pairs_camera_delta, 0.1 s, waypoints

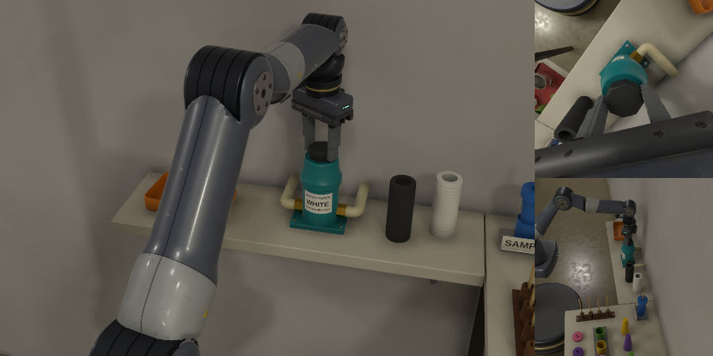R 102 -56 1225, 3 84 54, -68 -38 62, 48. Camera 789, -3 -84 -54

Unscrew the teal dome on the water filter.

position x=+2 y=+0 z=+0 rotation rx=+0.4 ry=+0.6 rz=+0.3 grip=+9
